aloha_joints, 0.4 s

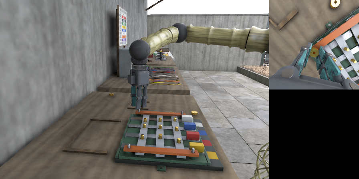R joints 98 41 76 98 95 81 -145, 779 -162 85, 0 0 -100, -37 93 0, 25. Torso joints 647. Base. Camera 907 664 373, -13 -96 -26, -99 13 1
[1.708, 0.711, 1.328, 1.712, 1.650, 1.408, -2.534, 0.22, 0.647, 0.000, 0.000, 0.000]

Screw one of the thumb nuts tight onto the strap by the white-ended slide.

[1.700, 0.710, 1.323, 1.713, 1.642, 1.398, -2.530, 0.00, 0.647, 0.000, 0.000, 0.000]
